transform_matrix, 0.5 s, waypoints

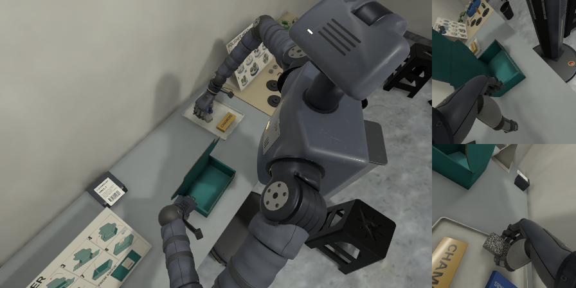R 401 -374 74, 0 -1 -100, 53 85 -1, 35, tips 16 19 124, 21 70 126, 4 69 126, -13 68 122, -28 90 109. L 338 189 132, 16 15 -98, 31 93 19, 83, tips 15 2 124, 21 -95 125, 4 -96 125, -13 -96 121, -27 -93 108. Base. Camera 219 408 1077, 7 -52 -85, -97 -23 6
right matrix: -0.846 0.532 -0.002 0.401 0.532 0.846 -0.007 -0.374 -0.002 -0.007 -1.000 0.074; gripper: 0.035; thumb: 0.016 0.019 0.124; index: 0.021 0.070 0.126; middle: 0.004 0.069 0.126; ring: -0.013 0.068 0.122; little: -0.028 0.090 0.109
left matrix: -0.937 0.311 0.161 0.338 0.334 0.931 0.150 0.189 -0.103 0.194 -0.976 0.132; gripper: 0.083; thumb: 0.015 0.002 0.124; index: 0.021 -0.095 0.125; middle: 0.004 -0.096 0.125; ring: -0.013 -0.096 0.121; little: -0.027 -0.093 0.108
base: 0.000 0.000 0.000

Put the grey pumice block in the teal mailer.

right matrix: -0.539 0.843 -0.007 0.241 0.843 0.539 0.001 -0.260 0.004 -0.006 -1.000 0.106; gripper: 0.021; thumb: 0.016 0.034 0.122; index: 0.021 0.063 0.124; middle: 0.004 0.065 0.124; ring: -0.013 0.066 0.121; little: -0.027 0.090 0.109
left matrix: -0.937 0.310 0.161 0.338 0.334 0.931 0.150 0.189 -0.103 0.194 -0.975 0.132; ring: -0.013 -0.097 0.121; little: -0.028 -0.096 0.106
